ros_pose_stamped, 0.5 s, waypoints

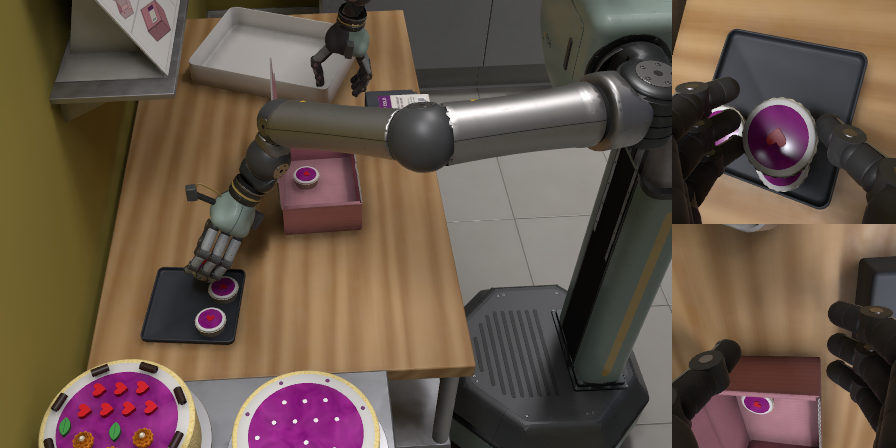R 513 -257 951, 18 0 -98, -98 0 -18, 59, tips 0 -39 145, 23 37 146, 0 37 147, -23 38 146. L 784 207 915, 57 27 -77, 13 -96 -24, 51, tips 0 31 146, 23 -37 147, 0 -37 146, -23 -34 148. Base. Camera 569 1154 1992, -2 -69 -73, -100 5 -2
right_pose: {position: {x: 0.5134, y: -0.2571, z: 0.9510}, orientation: {x: -0.705, y: 0.704, z: -0.065, w: 0.063}}
right_gripper: {position: 0.0589}
right_thumb: {thumb_x: 0.0000, thumb_y: -0.0391, thumb_z: 0.1450}
right_index: {index_x: 0.0230, index_y: 0.0372, index_z: 0.1464}
right_middle: {middle_x: 0.0000, middle_y: 0.0375, middle_z: 0.1467}
right_ring: {ring_x: -0.0230, ring_y: 0.0376, ring_z: 0.1462}
left_pose: {position: {x: 0.7837, y: 0.2066, z: 0.9152}, orientation: {x: -0.942, y: -0.024, z: -0.308, w: 0.133}}
left_gripper: {position: 0.0508}
left_thumb: {thumb_x: 0.0000, thumb_y: 0.0312, thumb_z: 0.1461}
left_index: {index_x: 0.0230, index_y: -0.0374, index_z: 0.1467}
left_middle: {middle_x: 0.0000, middle_y: -0.0373, middle_z: 0.1465}
left_ring: {ring_x: -0.0230, ring_y: -0.0338, ring_z: 0.1480}
base: {forward: 0.0000, left: 0.0000, turn_left: 0.000}

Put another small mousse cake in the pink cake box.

right_pose: {position: {x: 0.5129, y: -0.2567, z: 0.9514}, orientation: {x: -0.705, y: 0.704, z: -0.066, w: 0.063}}
right_gripper: {position: 0.0598}
right_thumb: {thumb_x: 0.0000, thumb_y: -0.0390, thumb_z: 0.1450}
right_index: {index_x: 0.0230, index_y: 0.0379, index_z: 0.1464}
right_middle: {middle_x: 0.0000, middle_y: 0.0380, middle_z: 0.1467}
right_ring: {ring_x: -0.0230, ring_y: 0.0379, ring_z: 0.1462}
left_pose: {position: {x: 0.5912, y: 0.2077, z: 0.9762}, orientation: {x: -0.941, y: -0.050, z: -0.304, w: 0.144}}
left_gripper: {position: 0.0511}
left_thumb: {thumb_x: 0.0000, thumb_y: 0.0295, thumb_z: 0.1461}
left_index: {index_x: 0.0230, index_y: -0.0382, index_z: 0.1467}
left_middle: {middle_x: 0.0000, middle_y: -0.0382, middle_z: 0.1465}
left_ring: {ring_x: -0.0230, ring_y: -0.0323, ring_z: 0.1479}
base: {forward: -0.0001, left: 0.0001, turn_left: 0.000}
